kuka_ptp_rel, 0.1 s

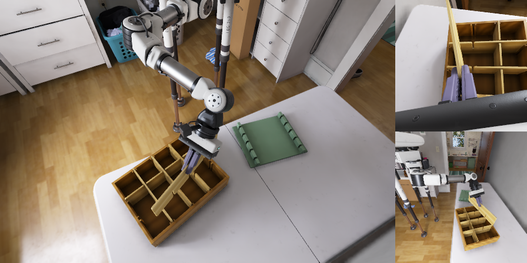R joints 40 99 -95 88 -123 84 90, 922 -52 938, 52 -42 -74, -62 -78 0, 5. Torso joints 597. Base. Camera 1195 -25 1545, -55 1 -83, 3 100 -1

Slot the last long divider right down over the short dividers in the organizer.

PTP_REL {A1 -0.66, A2 -0.80, A3 -0.53, A4 -2.67, A5 -0.28, A6 0.43, A7 1.39}
GRIP(0.1)
